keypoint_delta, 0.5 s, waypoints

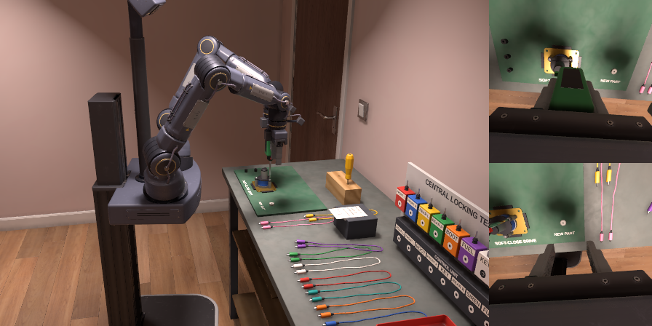R 123 617 1629, 0 100 0, 22 0 -98, 50. L 113 622 1805, 0 100 0, 21 0 -98, 42. Base. Camera 830, 0 36 93, 100 -1 0

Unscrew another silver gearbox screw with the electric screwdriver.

R500500500 L499512501498500510502501490
